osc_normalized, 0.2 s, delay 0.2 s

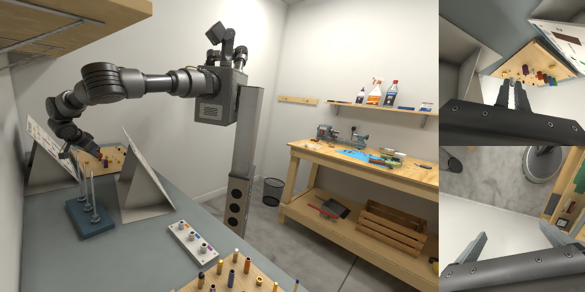R 360 -529 1316, 0 0 -100, 0 100 0, 110. L 494 442 1006, 16 -67 -73, 98 1 20, 12. Base. Camera -301 1072 1341, 29 -92 -28, -94 -33 9

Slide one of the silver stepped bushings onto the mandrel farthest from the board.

[0.000, 0.000, 0.000, 0.000, 0.000, 0.000, -1.00, -0.199, 0.191, 0.127, -0.059, -0.008, 0.180, 0.84, 0.000, 0.000, 0.000]
